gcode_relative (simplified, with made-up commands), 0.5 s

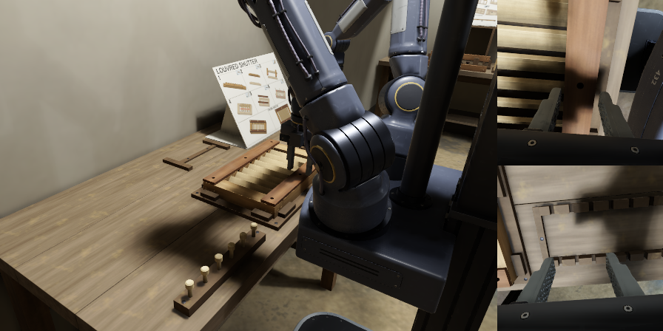R 325 -379 963, 0 0 -100, 0 -100 0, 60. L 261 -48 898, 0 0 -100, -100 0 0, 44. Base. Camera -97 773 1338, 48 -76 -44, -84 -55 2

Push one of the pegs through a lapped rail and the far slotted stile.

T1 G91 G1 X0.0 Y0.3 Z0.2
T2 G91 G1 X-9.2 Y108.0 Z7.6 A0.0 B0.0 C0.0 S30.4
